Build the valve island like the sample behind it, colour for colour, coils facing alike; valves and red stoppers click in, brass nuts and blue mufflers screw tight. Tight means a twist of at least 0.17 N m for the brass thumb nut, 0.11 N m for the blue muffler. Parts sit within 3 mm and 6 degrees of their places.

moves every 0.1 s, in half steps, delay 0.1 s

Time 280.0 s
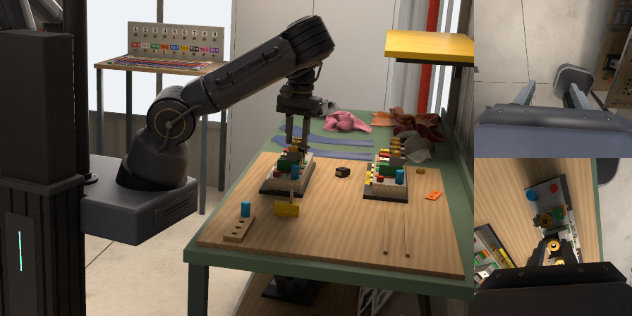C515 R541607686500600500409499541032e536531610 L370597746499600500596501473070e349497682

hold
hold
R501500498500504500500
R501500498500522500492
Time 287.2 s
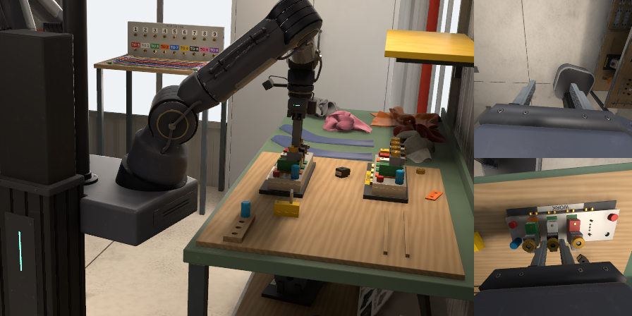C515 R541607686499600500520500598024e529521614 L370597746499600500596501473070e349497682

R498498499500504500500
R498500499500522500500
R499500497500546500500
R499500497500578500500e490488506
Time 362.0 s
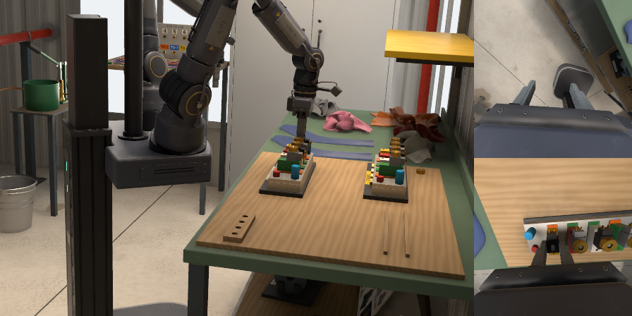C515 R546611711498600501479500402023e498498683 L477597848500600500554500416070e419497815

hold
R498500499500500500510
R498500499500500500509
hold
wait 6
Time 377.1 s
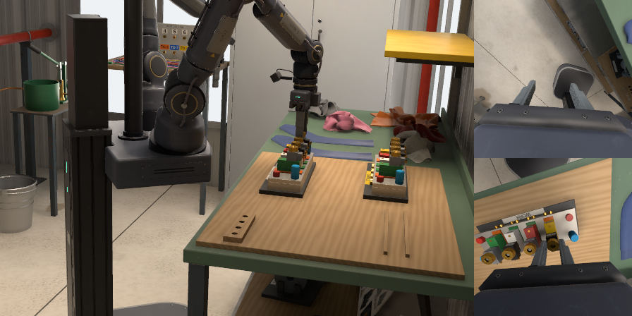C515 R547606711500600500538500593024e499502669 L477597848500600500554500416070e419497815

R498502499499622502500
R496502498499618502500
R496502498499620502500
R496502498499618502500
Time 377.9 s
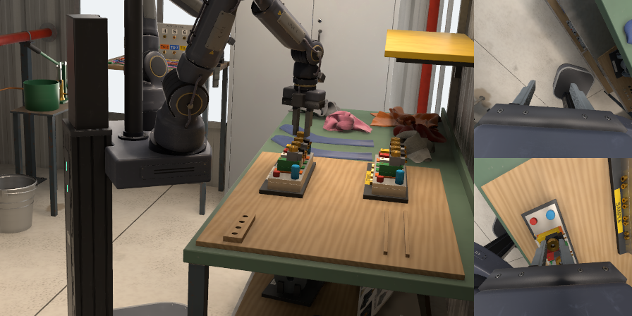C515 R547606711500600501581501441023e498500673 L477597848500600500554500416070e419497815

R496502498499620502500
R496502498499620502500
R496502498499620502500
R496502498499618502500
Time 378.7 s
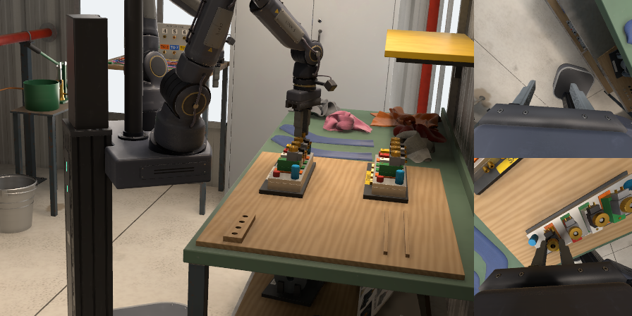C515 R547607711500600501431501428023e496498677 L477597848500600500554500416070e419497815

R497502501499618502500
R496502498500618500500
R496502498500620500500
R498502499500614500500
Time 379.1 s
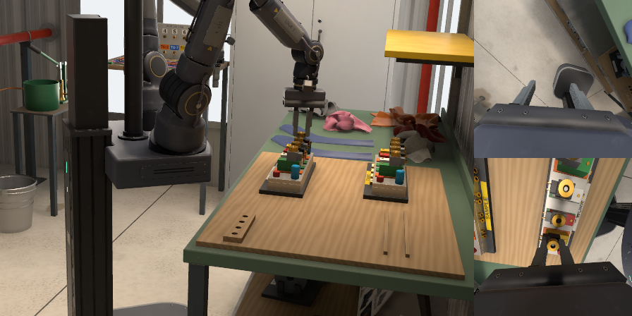C515 R547607711499600500400499504023e495497680 L477597848500600500554500416070e419497815

R497502501500592500500
R498502499498568499500
R498502499500538500500
hold
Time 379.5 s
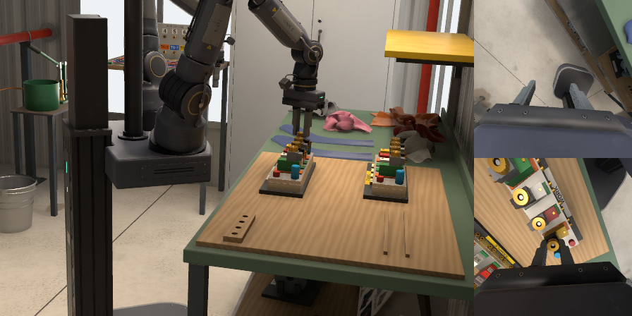C515 R547607711500600501421499562023e494497683 L477597848500600500554500416070e419497815

R498502499500502500500
hold
hold
R496502498500500500510
R496502498500500500509
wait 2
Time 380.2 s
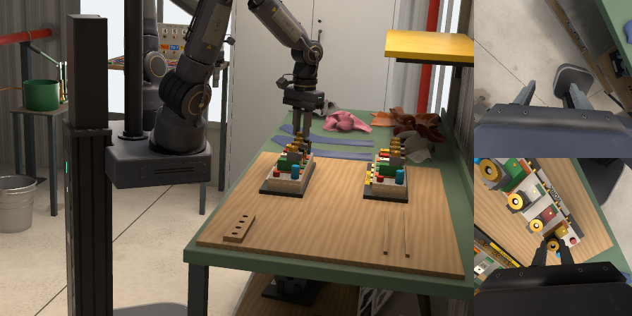C515 R547607711500600500429499570023e494497683 L477597848500600500554500416070e419497815

hold
hold
R500498500500494500500
R500498500500476500500
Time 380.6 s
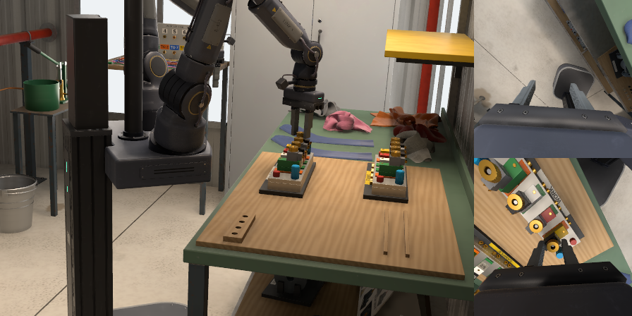C515 R546607711499600500429499570033e494497683 L477597848500600500554500416070e419497815

R498498499500452500500
R498498499500420500500
R498498499501396498500
R499498497501382498500
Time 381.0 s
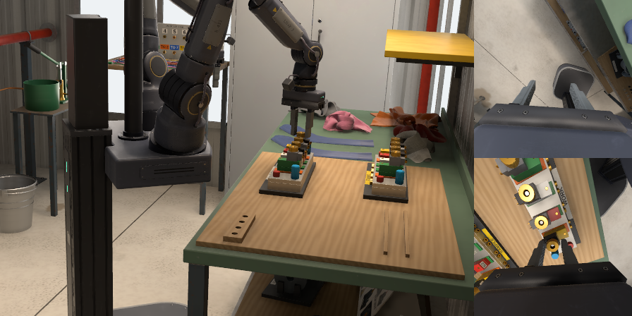C515 R546607711499600500410499544032e495497682 L477597848500600500554500416070e419497815

R498498499500382500500
R498500499500382500500
R498500499500380500500
R499498497500380500500
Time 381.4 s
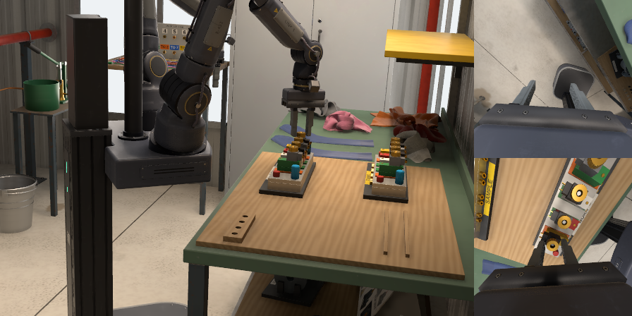C515 R546607711500600500408500461032e496498679 L477597848500600500554500416070e419497815

R498498499500382500500
R498498499502382501500
R498498499500382500500
R501498498500380500500
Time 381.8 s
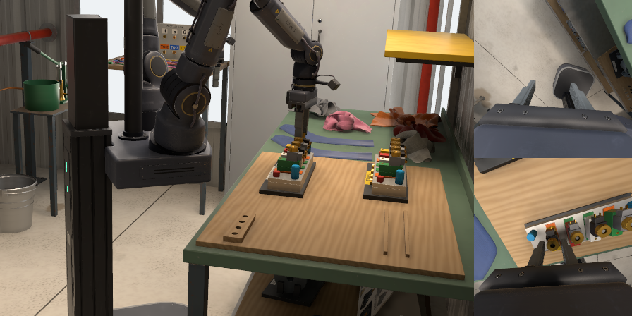C515 R546607711499600500470500405032e496499677 L477597848500600500554500416070e419497815

R498500499500380500500
R498500499500380500500
R498498499501382498500
R498498499500380500500
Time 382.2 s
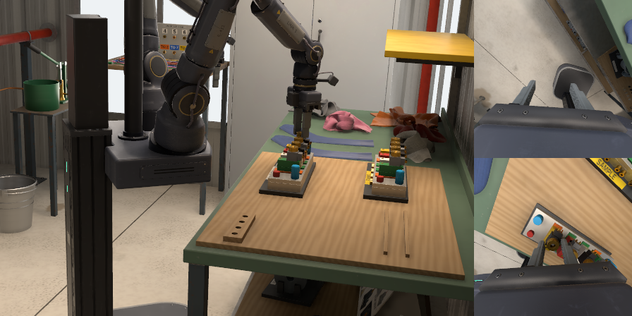C515 R547607711499600500553500415032e497499674 L477597848500600500554500416070e419497815

R498500499500380500500
R498500499500380500500
R499498497502378501500
R499498497500378500500
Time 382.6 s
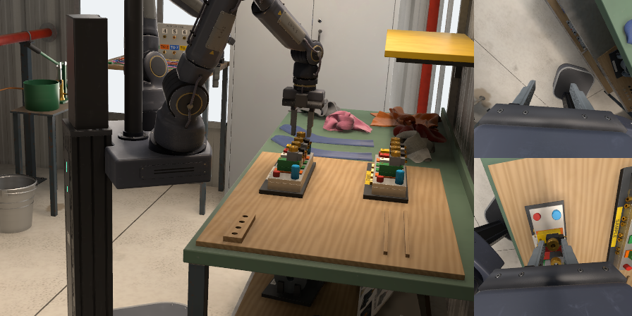C515 R547607711499600500596500473032e498500672 L477597848500600500554500416070e419497815

R498500499501382498500
R498500499501382498500
R498498499500380500500e506508483
R498498499500380500500
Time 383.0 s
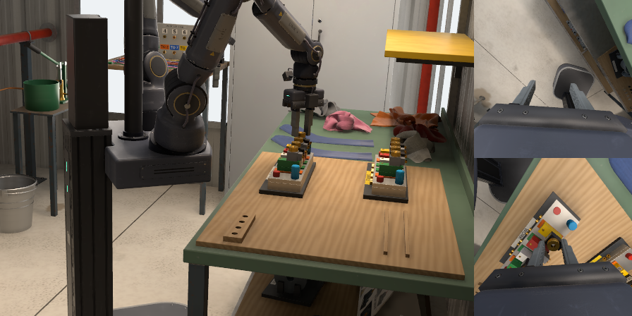C515 R547607711500600500577500564032e499501670 L477597848500600500554500416070e419497815

R498500499500382500500
R498500499501378498500
R498498499503384499500
R498498499502404501500
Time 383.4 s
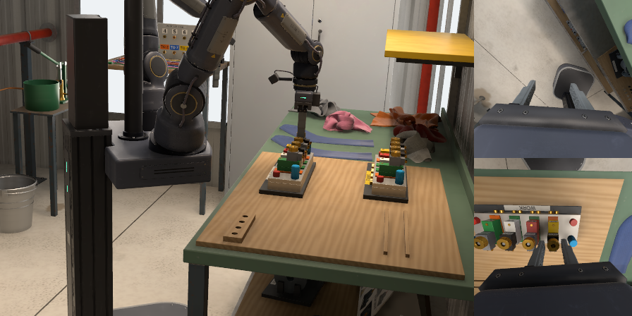C515 R547607711500600500501500600032e500503667 L477597848500600500554500416070e419497815

R498498499500430500484
R498500499500464500500
hold
hold
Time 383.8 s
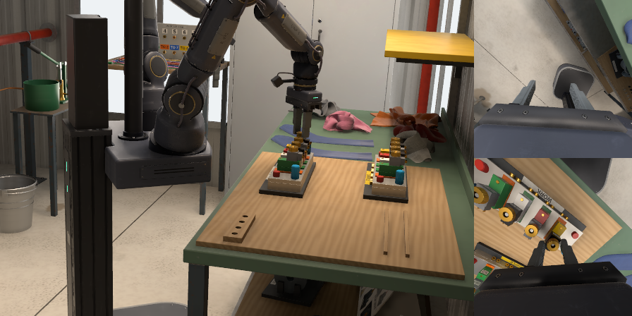C515 R547607711499600500451499587032e500503666 L477597848500600500554500416070e419497815

hold
hold
R498498499500504500492
R498498499500522500500
R498498499500548500500
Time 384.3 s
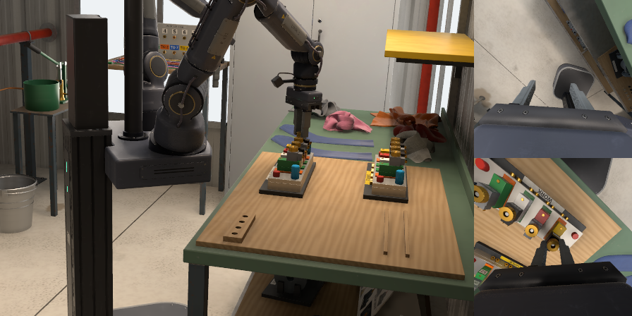C515 R546607711499600500451499587024e501503666 L477597848500600500554500416070e419497815

R498498499500580500500
R498500499498604499500
R498500499498616499500
R499500497500622500500
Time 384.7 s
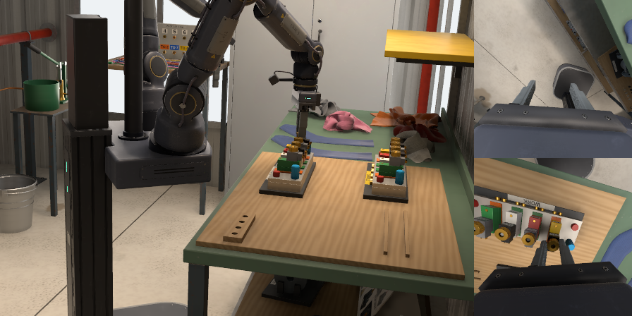C515 R546607711499600500500500600024e500503667 L477597848500600500554500416070e419497815

R499500497500620500500
R499500497500622500500
R499500497497622501500
R499500497497622501500
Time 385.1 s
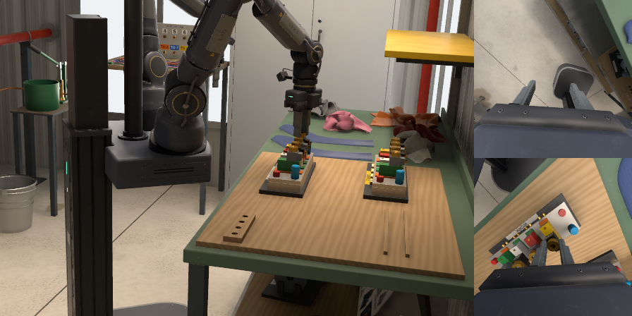C515 R547607711500600501576500565024e499501670 L477597848500600500554500416070e419497815

R499500497499622502500
R499500497500620500500
R497500496499618502500
R496500498499620502500
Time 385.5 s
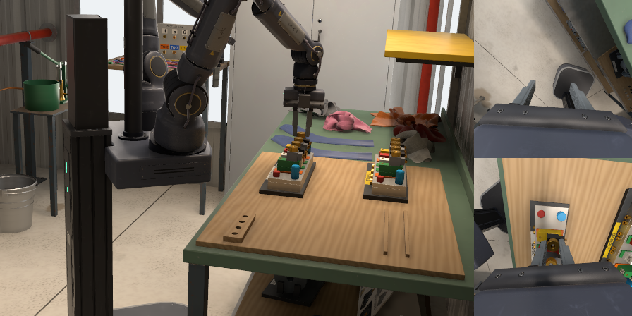C515 R547607711500600501599500484024e498500672 L477597848500600500554500416070e419497815

R498500499499618502500
R496500498500620500500
R496500498498622499500
R496500498499618502500
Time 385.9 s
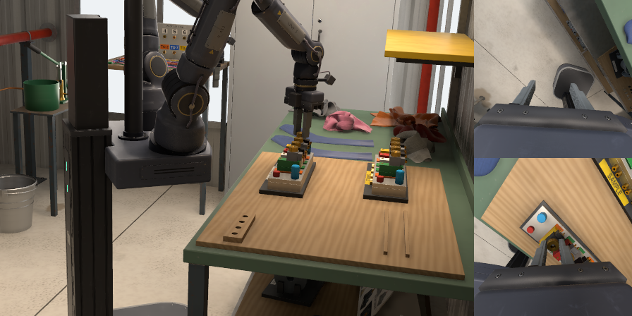C515 R547607711500600501552501415024e497500674 L477597848500600500554500416070e419497815

R496500498499620502500
R496500498500620500500
R496500498499622502500
R496500498499620502500
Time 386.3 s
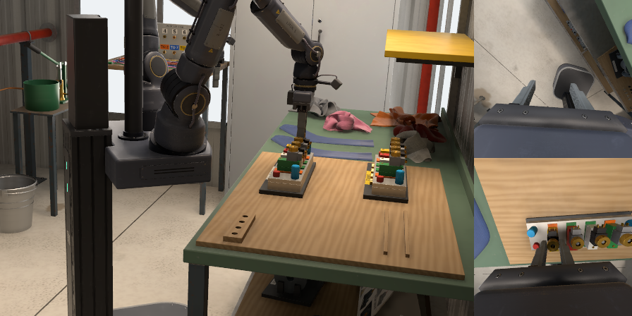C515 R547607711500600501469501405024e496499676 L477597848500600500554500416070e419497815

R498500499499620502500
R498500499500620500500
R498500499498620499500
R498500499500620500500
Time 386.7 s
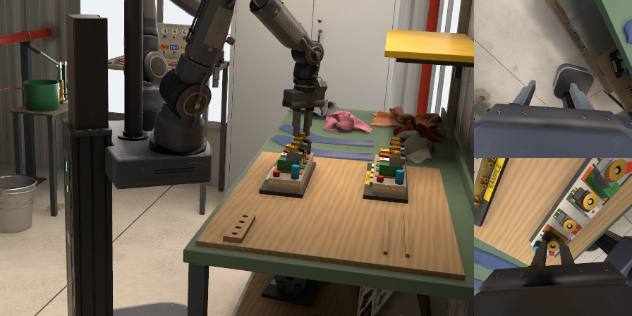C515 R547607711499600501408500461024e496498679 L477597848500600500554500416070e419497815

R498500499500618500500
R498500499500616500500
R498500499500598500500
R498500499500568500500
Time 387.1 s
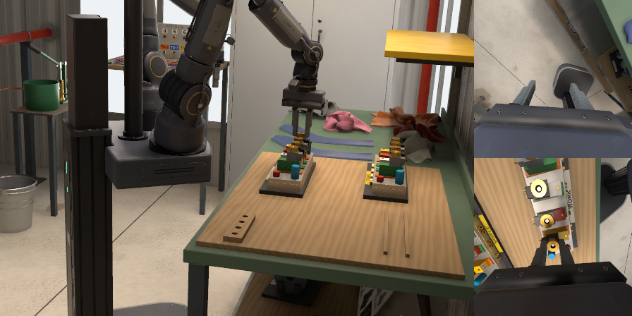C515 R547607711499600500406499534024e495497682 L477597848500600500554500416070e419497815

R498500499500536500500
hold
hold
hold
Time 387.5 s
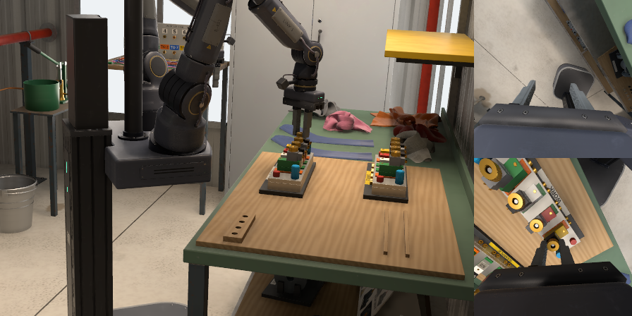C515 R547607711499600501428499570024e494497683 L477597848500600500554500416070e419497815

R498500499500500500510
R498500499500500500509
hold
hold
R498498499500488500500
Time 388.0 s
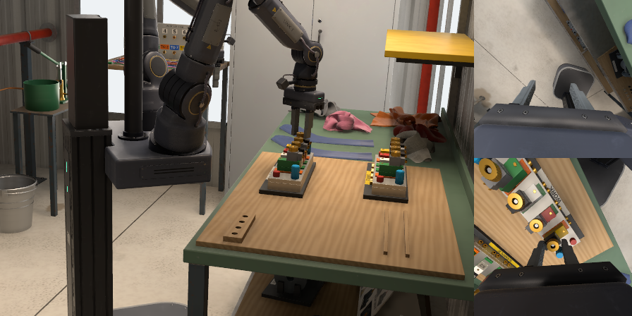C515 R547607711499600500428499570034e495497683 L477597848500600500554500416070e419497815

R498498499500468500500
R499498497501438498500
R499498497501406498500
R498498499500388500500
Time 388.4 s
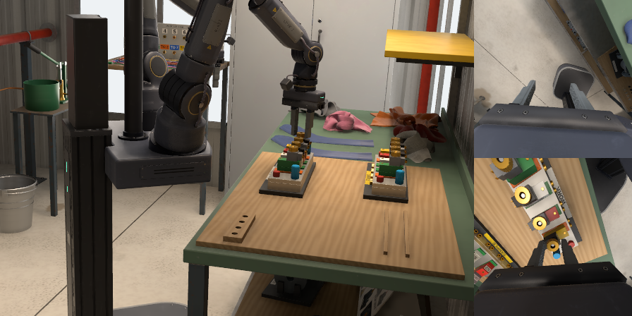C515 R547607711499600500414499552033e495497682 L477597848500600500554500416070e419497815

R498498499500382500500
R498500499500382500500
R499500497500380500500
R498500499500380500500
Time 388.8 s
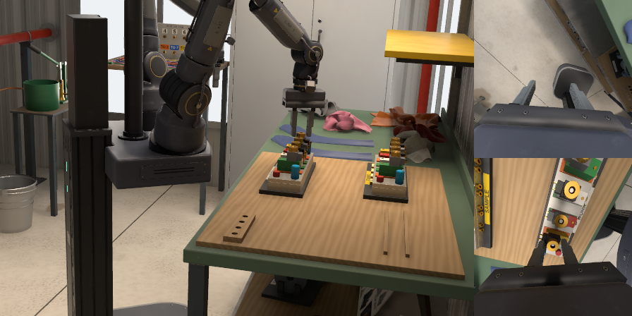C515 R547607711500600500404500473033e496498680 L477597848500600500554500416070e419497815

R498498499500380500500
R498498499502380501500
R498498499502380501500
R501500498501380498500
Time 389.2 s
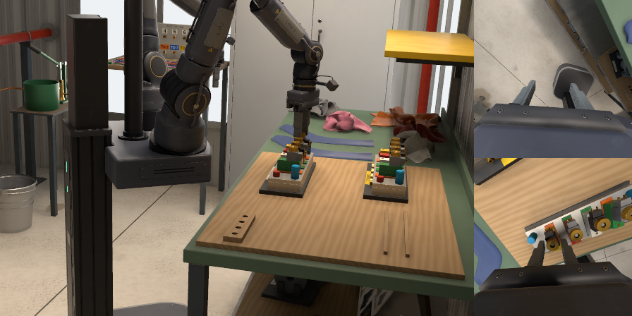C515 R546607711499600500448499415033e496499677 L477597848500600500554500416070e419497815

R498500499501384498500
R498498499500384500500
R498498499500382500500
R498500499500382500500
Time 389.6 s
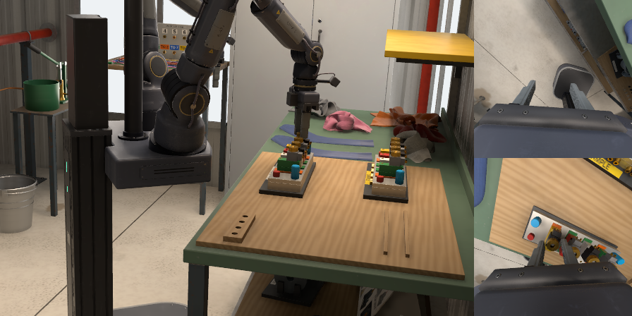C515 R547607711500600500530501405033e497499675 L477597848500600500554500416070e419497815

R498500499500380500500
R498498499500382500500
R498498499501380498500
R498498499501380498500
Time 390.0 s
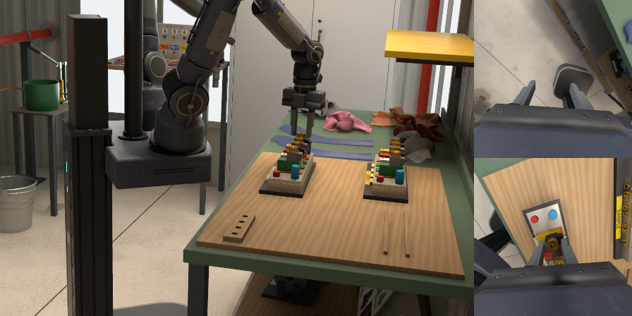C515 R547607711499600500595501469033e498500673 L477597848500600500554500416070e419497815

R498500499500380500500e508506484
R498500499500382500500
R499500497500384500500
R498498499500380500500
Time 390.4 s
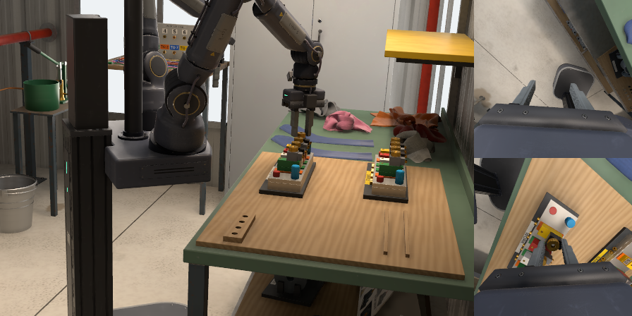C515 R547607711499600500586500551033e499501670 L477597848500600500554500416070e419497815

R498498499500382500500
R498498499503380499500
R498498499503382499500
R498498499501394498500
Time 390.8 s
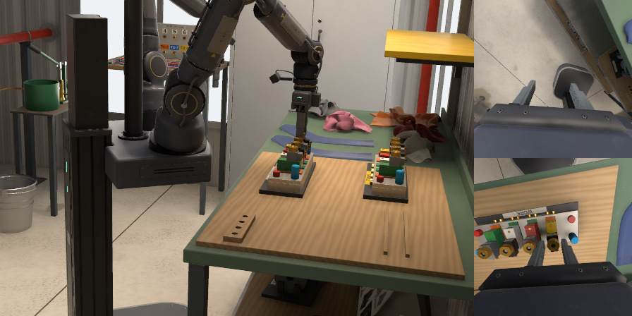C515 R547607711499600500518500598033e500502668 L477597848500600500554500416070e419497815

R498500499500420500500
R498500499500450500483
hold
hold
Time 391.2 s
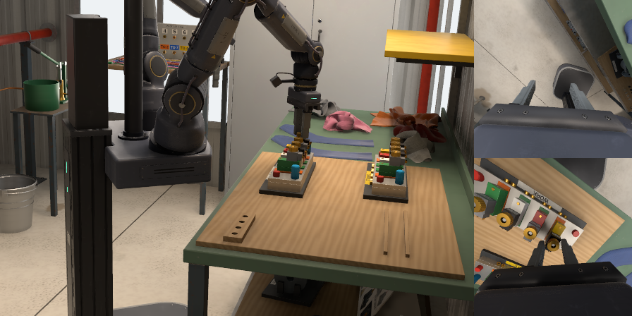C515 R547607711499600500459499591033e501503666 L477597848500600500554500416070e419497815

R498498499500500500500
hold
hold
hold
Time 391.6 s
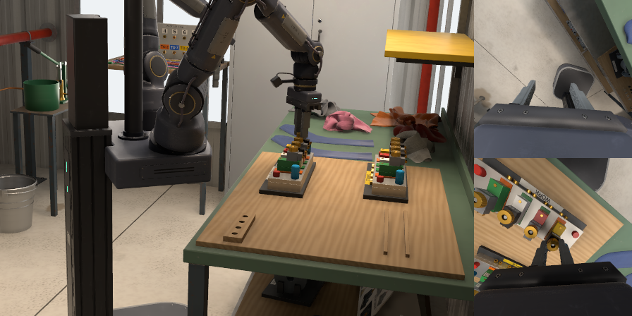C515 R547607711499600500456499590023e501503666 L477597848500600500554500416070e419497815

hold
R498500499500512500500
R498500499500534500500
R498500499500562500500
R498500499500592500500
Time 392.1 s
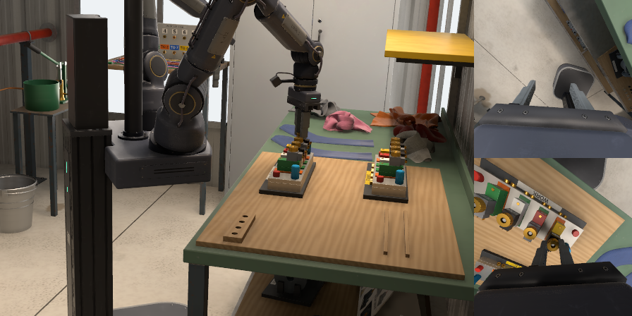C515 R547607711499600500466499594022e501503667 L477597848500600500554500416070e419497815

R498500499500610500500
R498500499498616499500
R498500499498618499500
R499500497500620500500
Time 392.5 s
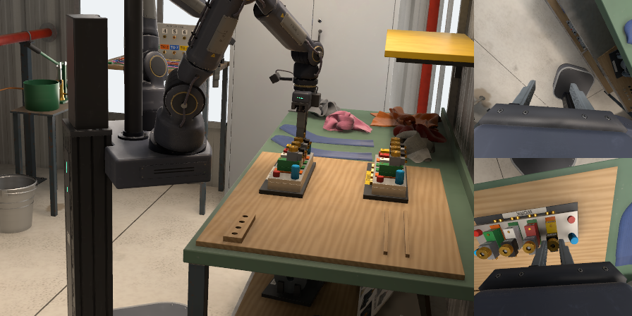C515 R547607711499600500537500593022e500502669 L477597848500600500554500416070e419497815

R499500497500620500500
R499500497498620499500
R498500499498618499500
R498500499500618500500
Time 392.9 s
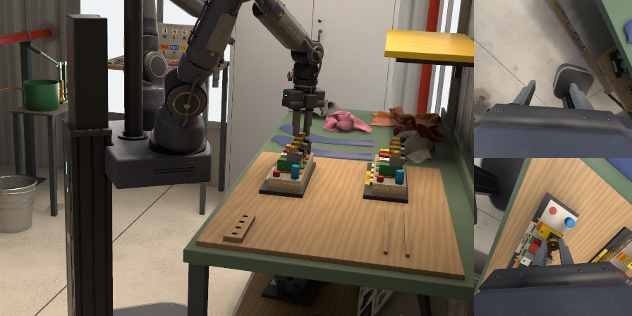C515 R547607711499600500595500532022e499501671 L477597848500600500554500416070e419497815

R498500499500618500500
R498500499500620500500
R498500499500620500500
R499500497500618500500
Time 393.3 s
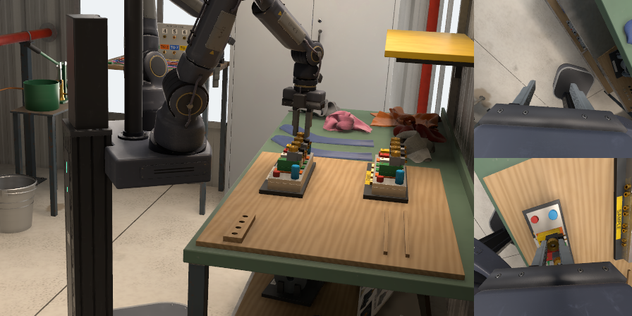C515 R547607711499600500586501450022e498500673 L477597848500600500554500416070e419497815

R499500497500620500500
R498500499498618499500
R498500499498616499500
R498500499500618500500
